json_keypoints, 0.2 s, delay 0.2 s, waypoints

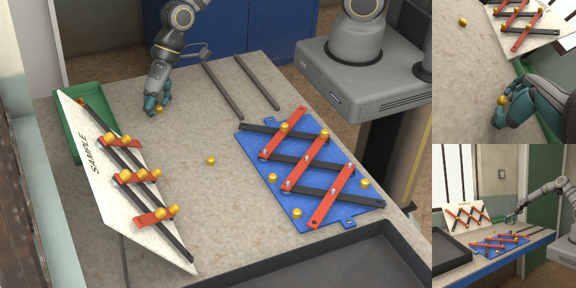R 598 26 2, 0 0 -100, 82 57 0, 17, tips 14 19 90, 14 60 92, 5 37 62. Base. Camera 907 1035 830, -31 -68 -66, -92 40 2
{"arm": {"points": [598.3, 26.5, 121.7, 583.1, 15.8, 1.7, 613.2, 36.9, 1.6], "thumb": [14.1, 19.0, 90.0], "index": [14.3, 59.5, 91.6], "middle": [5.3, 37.0, 62.2]}, "base": [0.0, 0.0, 0.000]}

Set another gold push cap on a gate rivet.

{"arm": {"points": [597.0, 26.6, 121.3, 585.4, 18.5, 1.3, 608.9, 34.7, 1.3], "thumb": [14.1, 24.0, 90.0], "index": [14.8, 52.4, 91.6], "middle": [5.3, 37.1, 62.3]}, "base": [0.7, -0.7, 0.000]}
